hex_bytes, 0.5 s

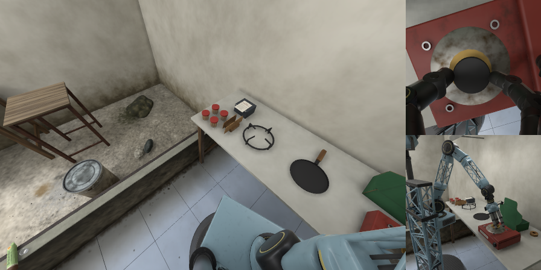R 780 612 -70, 26 96 9, 35 -1 -94, 49, tips 0 -40 176, 30 94 177, 0 33 178, -30 102 174. Base. Camera 757, 0 80 60, 100 0 0

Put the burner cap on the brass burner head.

7FE80380E800800800C62800800800800800800800800800800800800800800800
